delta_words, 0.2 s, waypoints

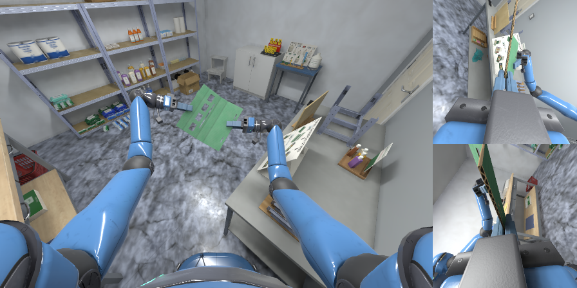R 63 476 574, -99 4 12, 9 88 46, 7. L -132 405 612, 92 35 16, 37 -66 -65, 6. Base. Camera 1601, 0 74 68, 100 0 0

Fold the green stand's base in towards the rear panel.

R left 11 down 31 away 5 tipnear 6 cw 5 tipright 5 close 7 L right 6 down 31 away 3 tipaway 3 ccw 3 tipleft 8 close 6 B500500500
